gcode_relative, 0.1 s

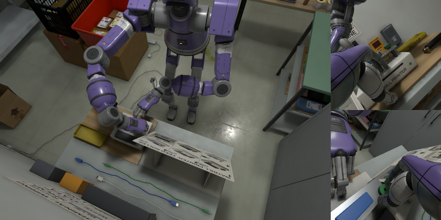R 551 -110 108, 0 -1 -100, -20 98 -1, 16, tips 15 27 125, 15 69 126, 7 45 63, -10 43 56. L 447 -151 52, 45 -26 -85, -74 43 -52, 60, tips 15 -9 124, 23 -85 126, 7 -85 125, -10 -40 66. Base. Camera 887 151 1086, -43 -15 -89, -22 97 -6

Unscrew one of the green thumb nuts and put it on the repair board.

T1 G91 G1 X0.0 Y0.0 Z0.0 A0.0 B-0.2 C-10.2 S20.4
T1 M100 (middle) 0.0 0.0 1.5
T1 M100 (ring) 0.0 -0.1 1.6
T2 G91 G1 X0.0 Y0.0 Z0.0 A0.0 B0.0 C0.0 S45.7
